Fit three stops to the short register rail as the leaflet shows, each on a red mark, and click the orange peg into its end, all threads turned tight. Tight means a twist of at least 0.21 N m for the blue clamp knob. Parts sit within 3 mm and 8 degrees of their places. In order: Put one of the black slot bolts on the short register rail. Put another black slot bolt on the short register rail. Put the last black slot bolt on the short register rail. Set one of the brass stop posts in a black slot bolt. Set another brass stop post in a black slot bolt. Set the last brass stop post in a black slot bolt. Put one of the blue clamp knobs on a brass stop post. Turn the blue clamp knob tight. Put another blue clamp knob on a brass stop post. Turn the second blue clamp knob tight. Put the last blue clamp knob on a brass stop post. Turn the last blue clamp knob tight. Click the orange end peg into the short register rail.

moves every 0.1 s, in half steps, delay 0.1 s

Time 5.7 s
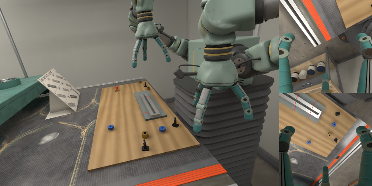C522 R507527409500600500518500402142t500418647i571541647m429541647e503486477 L544557339500600500482500598142t500582647i571459647m429459647e603493302

hold
R500504498500496500500t500504500i497498500m503498500 L497502490
R499512494500492500500t500512500i490494500m510494500 L490506479
R496524486500488500500i490494500m510494500 L477512458
R493536477500484500500t500510499i491495499m509495499 L469516443
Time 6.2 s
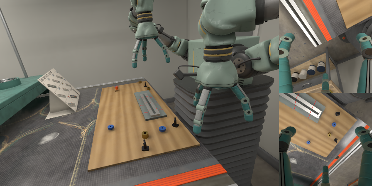C522 R507528409500600500520500402138t500423647i567538647m433538647e503487477 L543558338500600500482500598142t500582647i571459647m429459647e603494302

R490548467500482500500t500507499i491495499m509495499 L462522428
R490558461500482500500t500506500i490495500m510495500 L459524424
R489564459500482500500t500505500i489494500m511494500 L464522434
R487566459498482500500t500506500i489494500m511494500 L474514449
R487566459498482500500t500507500i490494500m510494500 L487506471
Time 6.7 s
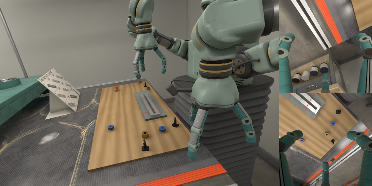C522 R504540400501600501533501406103t500437646i550529647m450529647e500495468 L534563322501600501482499598142t500582647i571459647m429459647e601497300

R489564459498482500500t500508500i490494500m510494500
R489564457500482502500t500509500i490494500m510494500
R487564457498482502500t500509500i490494500m510494500
R487566457500482502500t500509500i490494500m510494500
R487566457498482500500t500511500i490494500m510494500
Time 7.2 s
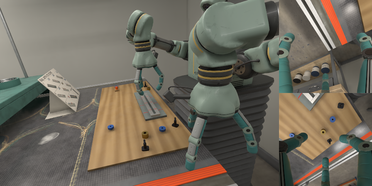C522 R501553391500600501545500410075t500448646i536521647m464521647e499502461 L533564319500600500482500598142t500582647i571459647m429459647e600497300

R487566457498482500500t500512500i490494500m510494500
R489566457498480500500t500512500i490494500m510494500
R489566459500480500500t500512500i490494500m510494500
R489566459500482500500t500512500i495497500m505497500
R490566461500482502500t500512500i495497500m505497500
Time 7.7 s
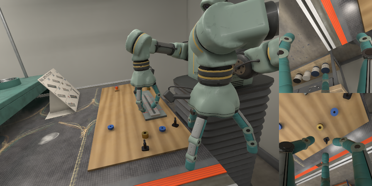C522 R498570380501600500558500419038t500467646i521512647m479512647e499514450 L533564319500600500482500598142t500582647i571459647m429459647e600497300

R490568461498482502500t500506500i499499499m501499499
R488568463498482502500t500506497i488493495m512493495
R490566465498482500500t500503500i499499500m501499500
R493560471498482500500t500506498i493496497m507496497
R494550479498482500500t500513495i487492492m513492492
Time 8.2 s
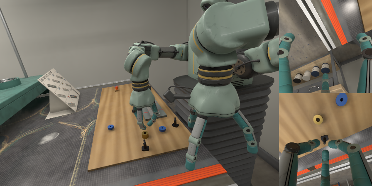C522 R495584372500600500568500426019t500478645i513507644m487507644e502522443 L533564319500600500482500598142t500582647i571459647m429459647e600497300

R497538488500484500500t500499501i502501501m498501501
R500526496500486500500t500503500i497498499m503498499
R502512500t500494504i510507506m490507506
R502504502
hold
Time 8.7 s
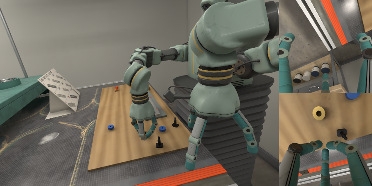C522 R494592369501600500576500435011t500483645i510506644m490506644e503528439 L533564319500600500482500598142t500582647i571459647m429459647e600497300

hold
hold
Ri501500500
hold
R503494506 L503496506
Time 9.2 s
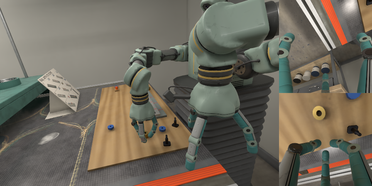C522 R494593369500600500576500435024t500480647i517510647m483510647e503528439 L533564319500600500482500598142t500582647i571459647m429459647e600497300

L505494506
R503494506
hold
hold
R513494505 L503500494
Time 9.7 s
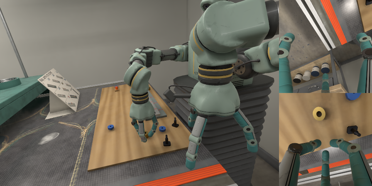C522 R494592369500600500576500435024t500480647i517510647m483510647e503528439 L533564319500600500482500598142t500582647i571459647m429459647e600497300

R523492505 L504504483
R539488508 L506508467
R553484508 L509512455
R572480510 L509510455
R584480511e500496502 L510508463e509522491
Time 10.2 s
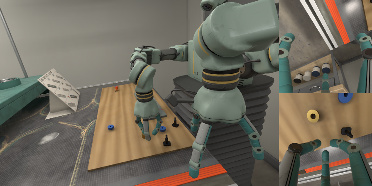C522 R500591370500600500576500435024t500480647i517510647m483510647e502526440 L534565314500600501482499598142t500582647i571459647m429459647e602499299

R580490511 L507504477498500500500
R568502510500500500500
R543512509
R525516505
R510512503
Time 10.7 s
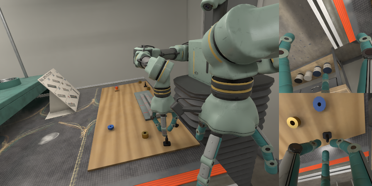C522 R515590371500600500576500435024t500480647i517510647m483510647e502526441 L535567309500600500482500598142t500582647i571459647m429459647e604502298

hold
hold
hold
R500520502
R500542502
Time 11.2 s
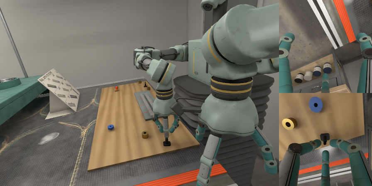C522 R516592371500600500576500435024t500480647i517510647m483510647e502528441 L534567309500600500482500598142t500582647i571459647m429459647e604502298

R500548502
R500536502t500504500i496498500m504497500
R500520502t500505500i495497500m505497500
R500512502t500505500
Rt500505500i495497500m505497500
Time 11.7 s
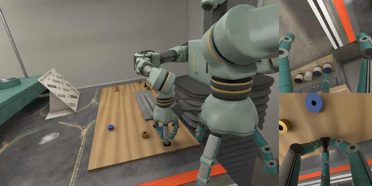C522 R515600371500600500576500435018t500483647i515509647m485509647e502533440 L534567309500600500482500598142t500582647i571459647m429459647e604502298

Rt500505500i495497500m505497500
Rt500505500i495497500m505497500
Rt500501500i498499499m502499499
Rt500504497i493496496m506496496
Rt500508495i489494493m511493493
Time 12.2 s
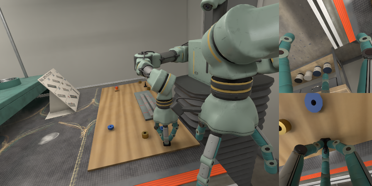C522 R515601371500600500576500435009t500487648i511506648m490506648e502534440 L534567309500600500482500598142t500582647i571459647m429459647e604502298

Rt500511494i487492491m513492491
R502494504t500510495i487493492m513493492
R503486508500492500500
R500474516500482500500i488493493
R496468537500470500500
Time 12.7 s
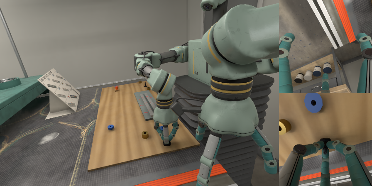C522 R516600371500600500576500435007t500488646i510506646m490505646e502533440 L534567309500600500482500598142t500582647i571459647m429459647e604502298

R493466561498464500500
R488470592500460500500
R485474614500458500500
R484480627500456500500
R485486631500456500500
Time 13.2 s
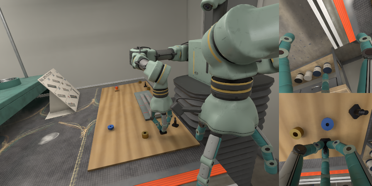C522 R513594385500600500590500457007t500488646i510506646m491505646e495527453 L534567309500600500482500598142t500582647i571459647m429459647e604502298

R485490631500458500500
R483490631502458500500
R483490631502458500500
R483490633502458500500
R483492633502458500500
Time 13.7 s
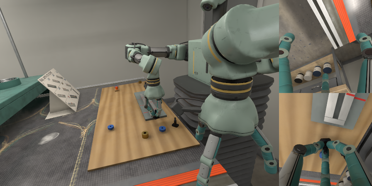C522 R509592413500600499599500489007t500488646i510506646m491505646e489523480 L534567309500600500482500598142t500582647i571459647m429459647e604502298

R485492631500458500500
R485490631500458500500
R485490631502458500500
R483492631502458500500
R483492631502458500500
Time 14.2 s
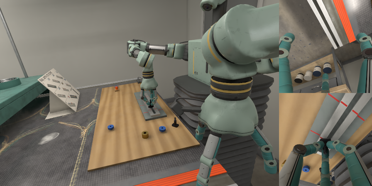C522 R505591445500600500597501524007t500488646i510506646m491505646e493518515 L534567309500600500482500598142t500582647i571459647m429459647e604502298

R483492631500458500500
R485490631500456500500
R485492631500456500500
R485492631502456500500
R483494631502458500500
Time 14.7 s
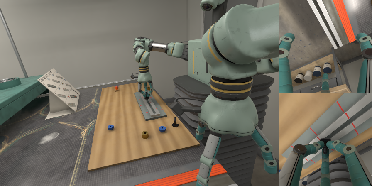C522 R501590470500600499586501551007t500488646i510506646m491505646e504517539 L534567309500600500482500598142t500582647i571459647m429459647e604502298

R482494629502458500500
R482498629500458500500
R484504627500456500500
R487510612500456500500
R490516590502458502500
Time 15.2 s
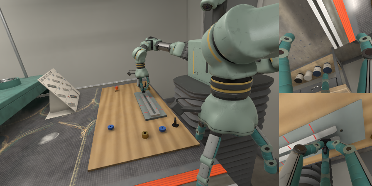C522 R497589498500600499566500575007t500488646i510506646m491505646e525520562 L534567309500600500482500598142t500582647i571459647m429459647e604502298

R493520559502462502500
R496522535502468502500i489492493m512495493
R500516516
hold
hold
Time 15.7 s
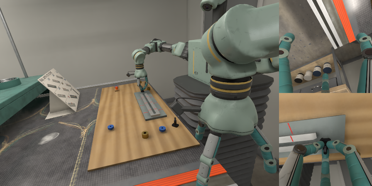C522 R495594511500600500545500589007t500488646i510505646m491505646e535524569 L534567309500600500482500598142t500582647i571459647m429459647e604502298

hold
R502496500500500500500
L502498502
R500504498t500515492i482489488m518491489e491492493
R500516496500498500500t500518490i479487485m521488485
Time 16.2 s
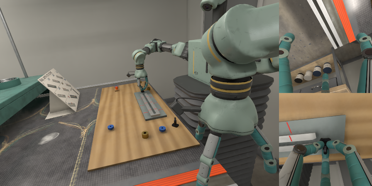C522 R495594511500600500544500590007t500488646i510505646m491505646e534524569 L534567309500600500482500598142t500582647i571459647m429459647e604502298

R499522494i478487485
R502520496i478487484m521488485
R503512492
R506506483
R509500469
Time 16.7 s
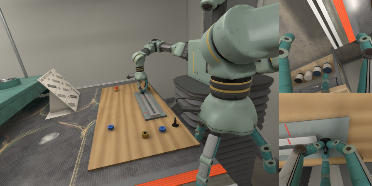C522 R495598510500600500543500590006t500489646i510505646m491505646e533524568 L534567309500600500482500598142t500582647i571459647m429459647e604502298

R511500454
R512498442
R513496434
R515496422
R519496405
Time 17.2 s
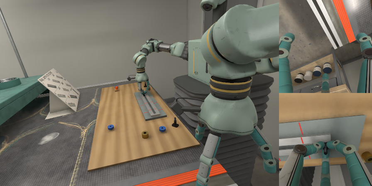C522 R497598500500600500543500590006t500489646i510506646m491505646e525522562 L534567309500600500482500598142t500582647i571459647m429459647e604502298

R520496391e414482415
R521496385e413484403
R521496385e415490393
R523498385e423494390
R523496385
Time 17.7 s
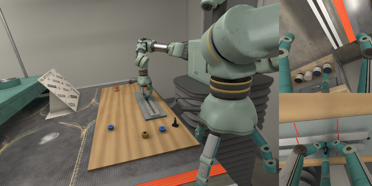C522 R501598475500600501543499590006t500489646i510506646m491505646e504519539 L534567309500600500482500598142t500582647i571459647m429459647e604502298

R521498385
R521496385
R521498387
R521496399
R517496416
